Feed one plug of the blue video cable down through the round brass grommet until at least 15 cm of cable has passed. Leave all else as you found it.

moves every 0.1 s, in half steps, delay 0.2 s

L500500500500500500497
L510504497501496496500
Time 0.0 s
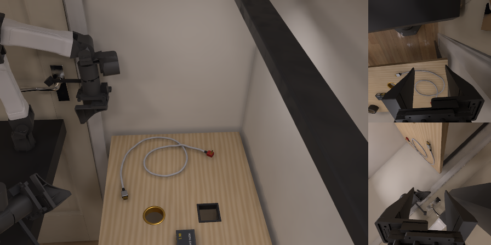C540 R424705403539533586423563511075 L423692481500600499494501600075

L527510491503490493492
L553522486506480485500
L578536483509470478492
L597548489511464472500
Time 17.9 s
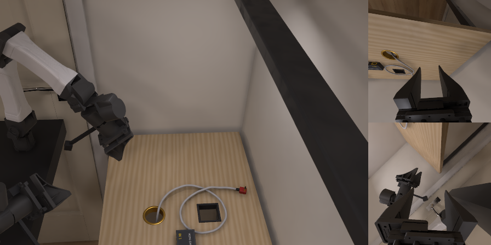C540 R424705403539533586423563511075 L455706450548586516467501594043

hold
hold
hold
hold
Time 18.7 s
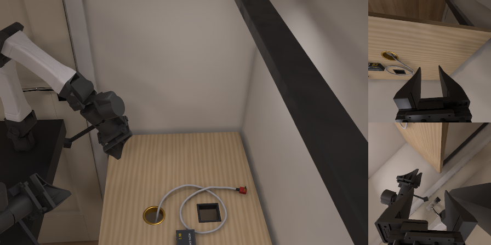C540 R424705403539533586423563511075 L455706451547587516468500595043

hold
hold
hold
hold
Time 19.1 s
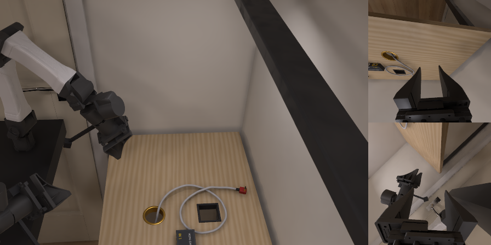C540 R424705403539533586423563511075 L455706451547587516468500595043

hold
hold
hold
hold
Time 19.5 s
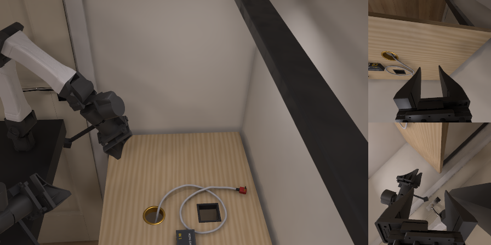C540 R424705403539533586423563511075 L455706451547587516468500595043

hold
hold
hold
hold
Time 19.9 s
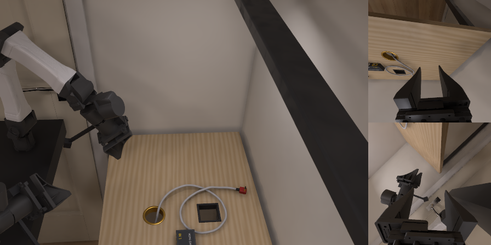C540 R424705403539533586423563511075 L455706451547587516468500595043

done
